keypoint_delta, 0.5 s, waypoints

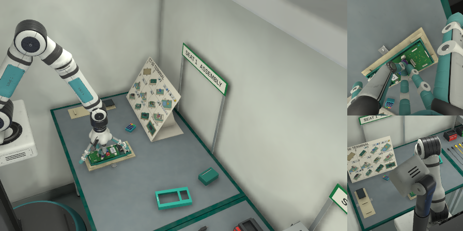R -262 1127 1052, 0 100 0, -46 0 89, 1, tips 0 -8 147, 111 -36 131, 7 6 150, -6 5 151, -112 -36 129. Base. Camera 1182, 5 64 77, 100 -7 0

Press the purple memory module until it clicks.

R501503500497501503501501495t500504498i493502506m493494497r506494497l506502505 B500500500
